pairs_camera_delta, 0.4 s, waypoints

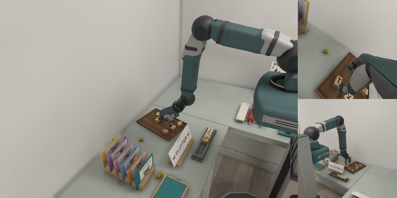R 97 151 1198, -1 88 47, -78 -30 55, 25, tips 15 19 124, 15 75 126, 6 43 74. Camera 847, -6 -84 -54

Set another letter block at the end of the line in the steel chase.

position x=+1 y=+29 z=+14 rotation rx=+1.4 ry=-2.4 rz=-3.0 grip=+1 thumb thumb_x=+0 thumb_y=+0 thumb_z=+0 index index_x=+0 index_y=-1 index_z=+0 middle middle_x=+0 middle_y=+0 middle_z=+0
